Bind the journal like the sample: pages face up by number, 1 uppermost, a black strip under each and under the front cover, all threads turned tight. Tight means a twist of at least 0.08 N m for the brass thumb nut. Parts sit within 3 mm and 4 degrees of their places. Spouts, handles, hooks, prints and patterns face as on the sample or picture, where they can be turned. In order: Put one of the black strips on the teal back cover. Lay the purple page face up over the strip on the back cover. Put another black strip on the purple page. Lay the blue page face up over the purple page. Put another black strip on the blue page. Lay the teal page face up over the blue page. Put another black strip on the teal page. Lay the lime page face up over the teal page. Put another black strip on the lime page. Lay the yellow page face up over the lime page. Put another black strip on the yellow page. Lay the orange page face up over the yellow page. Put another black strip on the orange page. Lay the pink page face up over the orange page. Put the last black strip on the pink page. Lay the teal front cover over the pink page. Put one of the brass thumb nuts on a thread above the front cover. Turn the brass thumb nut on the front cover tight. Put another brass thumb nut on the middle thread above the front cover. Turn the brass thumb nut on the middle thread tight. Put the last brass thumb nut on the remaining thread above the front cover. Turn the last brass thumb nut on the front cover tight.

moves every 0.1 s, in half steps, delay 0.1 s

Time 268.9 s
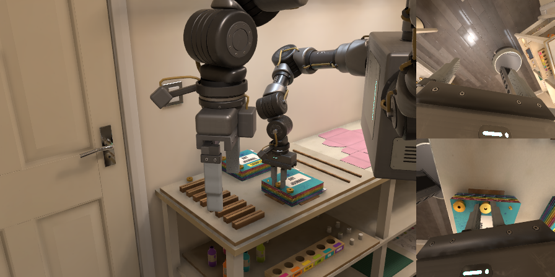C521 R555671575500600500428500570022e571571625 L501573387500600500526500596110e559493363

R502500501500614500500
R500500500500614500500
R500500500500616500500e502504501
R500500500500616500500
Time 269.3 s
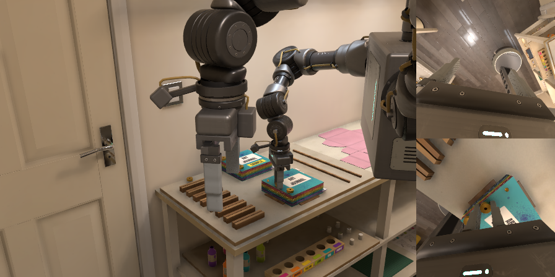C521 R555671575500600500501500600022e572573626 L501573387500600500526500596110e559493364

R500500500500614500500
R501500498500616500500
R501500498500616500500e500502500
R501500498500614500500
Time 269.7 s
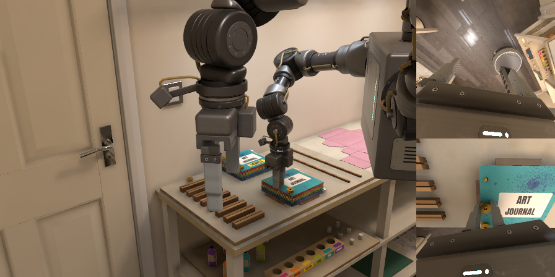C521 R555671575500600500574500567022e573574626 L501573387500600500526500596110e559493364

R501500498500614500500
R501500498500616500500
R500500500500614500500
R500500500500614500500e502504501
